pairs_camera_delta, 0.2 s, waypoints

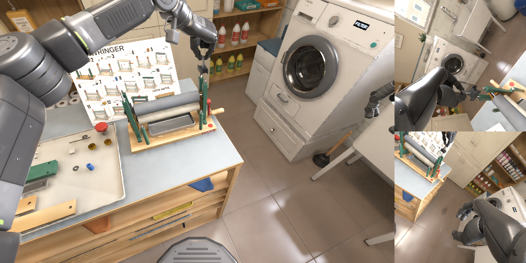R 398 -25 377, 0 64 77, -34 -72 60, 33, tips 15 23 125, 23 71 126, 6 71 126, -10 40 66, -22 39 59. L 19 -245 577, 0 31 95, -99 14 -4, 0, tips 16 -39 124, 17 -56 126, 7 -45 63, -10 -43 56, -22 -42 51. Base. Head 0 50. Camera 1439, 0 -64 -77

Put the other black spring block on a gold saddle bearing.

R: grip=-1 thumb thumb_x=+0 thumb_y=+0 thumb_z=+0 index index_x=+0 index_y=+0 index_z=+0 ring ring_x=+0 ring_y=+0 ring_z=+0 little little_x=+0 little_y=+0 little_z=+0 | L: position x=+0 y=+8 z=+9 rotation rx=+0.2 ry=+0.2 rz=-0.3 thumb thumb_x=+1 thumb_y=-9 thumb_z=-3 index index_x=+1 index_y=+10 index_z=-3 middle middle_x=+0 middle_y=+0 middle_z=+0 ring ring_x=+0 ring_y=+0 ring_z=+0 little little_x=+1 little_y=+0 little_z=+1 | base forward=+0 left=+0 turn_left=+0.0
